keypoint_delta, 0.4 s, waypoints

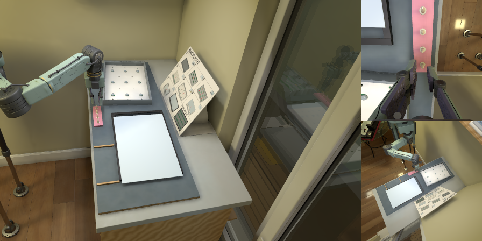R -300 839 1122, 0 100 4, -96 1 -27, 19. Base. Camera 913, 8 63 77, 99 -13 0

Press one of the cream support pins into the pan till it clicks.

R501504499499500496499500496 B501500500
